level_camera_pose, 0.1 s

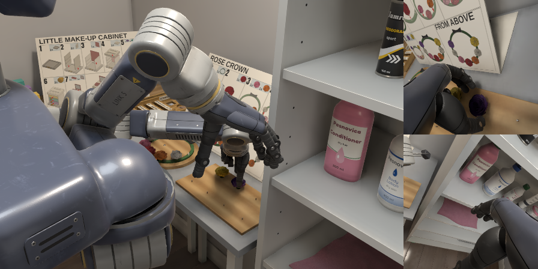R 50 341 535, 0 100 0, 92 0 39, 96, tips 15 -12 123, 21 106 124, 4 106 125, -13 107 122, -28 104 102. L 107 626 916, 0 100 0, -10 0 -99, 52, tips 15 -14 124, 24 -80 125, 6 -80 126, -10 -40 66, -21 -39 59. Base. Camera 678, 0 48 88, 100 0 0
R513585384500600500592500539096t500500500i500500500m500500500r500500500l500500500 L527656479500600500490500401052t500500500i500500500m500500500r500500500l500500500 B500500500

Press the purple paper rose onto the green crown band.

L527659479500600500490500401044t500496500i500505500m500505500
